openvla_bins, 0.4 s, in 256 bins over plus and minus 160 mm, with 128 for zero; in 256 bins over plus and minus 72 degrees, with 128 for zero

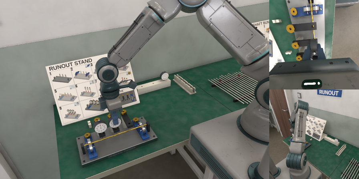R -80 120 785, 6 83 55, 38 49 -79, 18. Base. Camera 668, -6 -83 -55

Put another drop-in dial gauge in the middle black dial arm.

128 130 129 128 128 128 0 128 128 128
